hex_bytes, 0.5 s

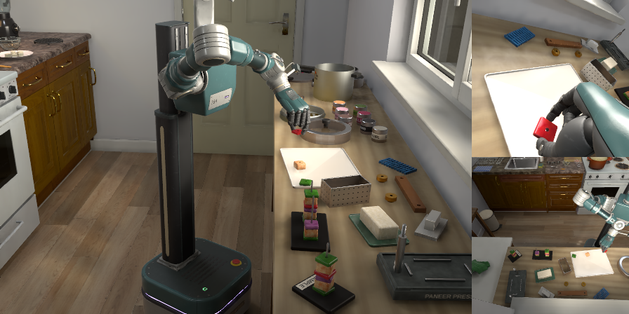R 211 550 1568, 8 99 8, 66 1 -75, 15, tips 15 26 124, 15 67 125, 7 45 63, -10 41 56, -22 41 51. Base. Camera 1500, 0 38 92, 100 -1 0

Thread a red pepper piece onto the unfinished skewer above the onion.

416C315EC7AB801A69FEC8008008008008008008008008008058167F6800800800800800800
